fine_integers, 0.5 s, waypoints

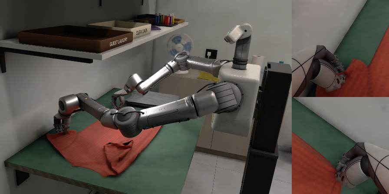R 770 -225 14, -1 0 -100, 100 0 -1, 1, tips 18 47 130, 24 63 134, 7 64 133, -11 64 131. L 858 221 14, 0 0 -100, -86 52 0, 0, tips 19 -48 130, 24 -64 134, 6 -64 133, -11 -65 131. Base. Camera -5 1339 720, 33 -88 -33, -93 -37 6
77025,-22529,1449,-22191,-22150,87,115,1823,4653,13030,2396,6334,13393,665,6443,13339,-1141,6425,13125,85842,22127,1442,15404,-27355,-62,0,1856,-4825,12976,2444,-6449,13393,637,-6406,13323,-1127,-6512,13136,0,0,0

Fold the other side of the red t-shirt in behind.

76599,-22553,1156,-22165,-22141,146,0,1929,6697,12147,2275,4820,12889,603,5554,13081,-1140,5973,13128,85389,22428,1246,15381,-27340,-119,0,1960,-6652,12087,2284,-4870,12815,645,-5715,13135,-1127,-6109,13136,-11,1,1
